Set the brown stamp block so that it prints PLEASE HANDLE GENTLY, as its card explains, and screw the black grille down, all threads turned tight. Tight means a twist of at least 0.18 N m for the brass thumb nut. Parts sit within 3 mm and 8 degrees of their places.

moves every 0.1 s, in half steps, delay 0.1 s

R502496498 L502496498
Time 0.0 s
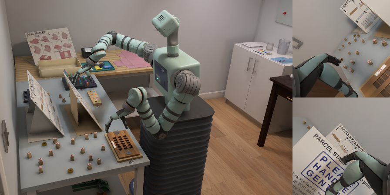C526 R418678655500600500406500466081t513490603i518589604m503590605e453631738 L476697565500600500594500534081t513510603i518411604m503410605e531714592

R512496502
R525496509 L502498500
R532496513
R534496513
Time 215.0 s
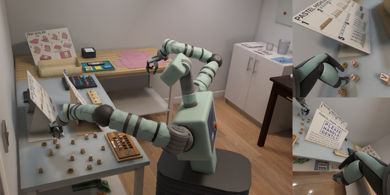C526 R519666680500600500405500530010t513523604i513555605m505536562e612642676 L396724580500600500594500466010t513476604i513444606m505464562e467655522

L503538497
L505526496
L504512499
hold
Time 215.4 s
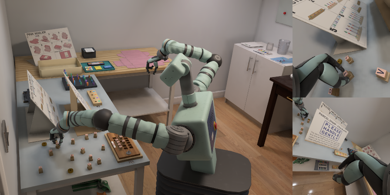C526 R518666680500600500405500530010t513523604i513555605m505536562e612642676 L396733580500600500594500466010t513476604i513444606m505464562e466660523

hold
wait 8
L504498499500498500500t500496500i501507499
L504498501
Li500506500
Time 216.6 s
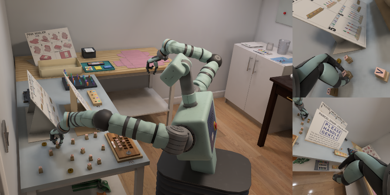C526 R518666680500600500405500530010t513523604i513555605m505536562e612642676 L396734580500600500594500467008t513476604i513446606m505464562e466661523

Lt500501500i499500500
Lt500497499i500504498m500500499
Lt500495499i501505498m500500497
hold
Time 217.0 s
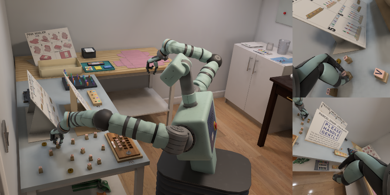C526 R518666680500600500405500530010t513523604i513555605m505536562e612642676 L396734581500600500594500467005t513474604i513450605m505463562e467661524

Lm500500497
Lm500500497
L503492497t501495499
L503468497m500500498
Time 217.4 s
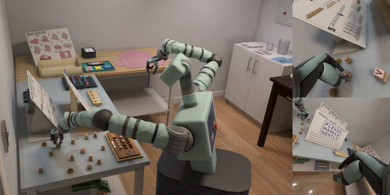C526 R518666680500600500405500530010t513523604i513555605m505536562e612642676 L396734581500600500594500467004t513474604i513450605m505463558e467661524

L506444498500502500500
L528430502498506501500e510446491
L556430504496514501500
L590452508494522502500
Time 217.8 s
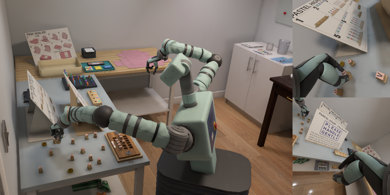C526 R518666680500600500405500530010t513523604i513555605m505536562e612642676 L398725581500600499594500465004t513473604i513450605m505463557e468653521

L617482512492528502500e517444467
L627496513490532501500e515458472
L628498515490534501500e517460488
L630498514489532499500
